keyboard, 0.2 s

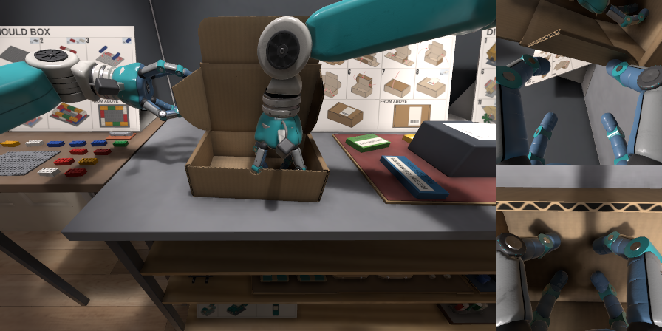R 55 228 295, 1 100 0, -67 1 74, 47, tips 0 -33 121, 27 0 120, 0 27 120, -27 0 121. L -122 96 386, 97 18 14, 2 55 -83, 75, tips 0 43 123, 45 0 123, 0 -45 123, -45 0 123. Base. Head 0 36. Camera 240, 0 58 81, 100 0 0

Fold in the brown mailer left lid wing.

R> z6 L> d1 s1 e1 z4 thumb 0 1 0
